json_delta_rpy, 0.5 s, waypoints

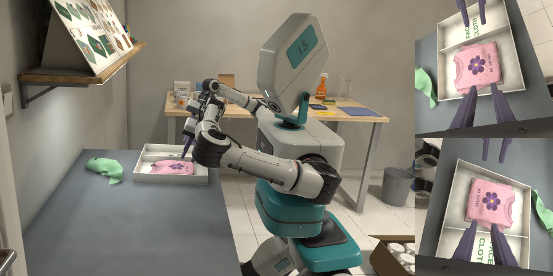R 369 -364 115, 34 35 -87, 94 -7 34, 30. L 382 -185 116, 28 -43 -86, -94 6 -34, 30. Base. Camera 451 1064 632, -10 -94 -33, -99 9 5

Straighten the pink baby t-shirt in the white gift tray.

{"right": {"position": {"x": 14.0, "y": -7.4, "z": 1.8}, "rotation": {"roll": -3.5, "pitch": 0.3, "yaw": 6.6}, "grip": 0.28}, "left": {"position": {"x": 17.8, "y": -7.6, "z": -0.4}, "rotation": {"roll": -2.3, "pitch": 2.4, "yaw": 1.4}}, "base": {"forward": -0.7, "left": 0.0, "turn_left": 0.0}}
